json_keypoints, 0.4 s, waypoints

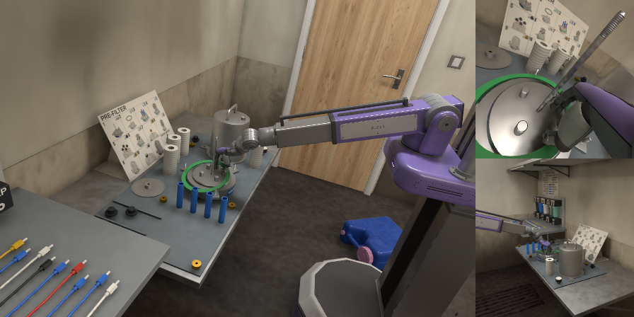R 785 34 791, 9 8 -99, 78 -62 2, 40, tips 15 20 122, 24 75 123, 6 75 123, -9 31 78, -18 32 70. Base. Camera 532 1252 1555, 13 -86 -49, -96 -22 14
{"arm": {"points": [774.2, 23.9, 909.8, 761.5, 52.1, 790.1, 808.1, 15.1, 791.2], "thumb": [14.8, 20.3, 122.3], "index": [23.5, 74.8, 122.8], "middle": [6.0, 75.0, 123.1], "ring": [-9.0, 31.0, 78.1], "little": [-18.3, 32.4, 70.0]}, "base": [0.0, 0.0, 0.000]}

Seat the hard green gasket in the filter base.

{"arm": {"points": [773.9, 24.2, 907.1, 761.5, 52.2, 787.4, 807.7, 15.4, 788.6], "thumb": [14.7, 20.2, 122.3], "ring": [-9.1, 30.9, 77.6], "little": [-17.4, 32.1, 69.7]}}
